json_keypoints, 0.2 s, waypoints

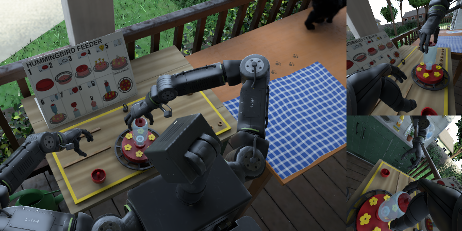R 457 -80 190, -2 -4 -100, 35 93 -4, 67, tips 12 -1 104, 20 79 105, 5 79 105, -9 34 55, -18 33 49. L 470 128 173, -32 -39 -87, -77 64 0, 50, tips 13 -8 104, 20 -71 105, 5 -70 105, -8 -34 55, -18 -33 50. Base. Camera -196 277 1281, 47 -36 -81, -51 -85 8
{"right": {"points": [460.2, -75.9, 309.8, 442.0, -120.9, 191.7, 472.9, -39.4, 188.0], "thumb": [12.3, -0.6, 104.3], "index": [20.4, 79.3, 105.2], "middle": [5.3, 79.2, 105.2], "ring": [-8.7, 34.0, 55.2], "little": [-18.4, 33.1, 48.7]}, "left": {"points": [508.4, 174.0, 276.7, 443.3, 150.1, 172.7, 497.1, 105.4, 172.8], "thumb": [12.9, -8.1, 104.1], "index": [19.7, -70.7, 105.5], "middle": [5.4, -70.5, 104.9], "ring": [-8.1, -33.8, 55.2], "little": [-17.9, -33.0, 50.0]}, "base": [0.0, 0.0, 0.000]}

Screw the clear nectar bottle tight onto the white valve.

{"right": {"points": [457.9, -76.8, 311.2, 467.4, -121.2, 191.9, 446.1, -36.7, 190.5], "thumb": [12.2, -0.3, 104.3], "index": [20.4, 79.5, 105.2], "middle": [5.3, 79.7, 105.2], "ring": [-8.7, 33.8, 54.7], "little": [-17.9, 33.1, 49.3]}, "left": {"points": [508.6, 173.6, 276.6, 443.4, 149.7, 172.7, 497.1, 105.0, 172.8], "thumb": [13.0, -7.7, 104.1], "index": [20.3, -70.9, 104.7], "middle": [5.4, -70.7, 104.9], "little": [-17.7, -33.0, 50.1]}}
